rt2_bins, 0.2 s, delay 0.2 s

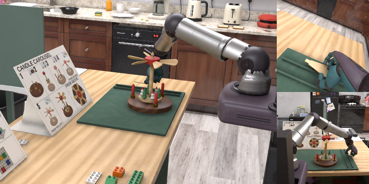R 603 -432 35, 28 30 -91, 7 -95 -30, 19, tips 17 22 107, 17 69 108, 7 44 69, -10 40 61, -21 40 55. Base. Camera -16 1450 689, 31 -89 -33, -94 -35 4

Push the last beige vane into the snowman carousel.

0 129 128 129 128 128 128 243 128 128 128 128 128 128 128 128 127 128 128 128 128 128 127 128 128 128
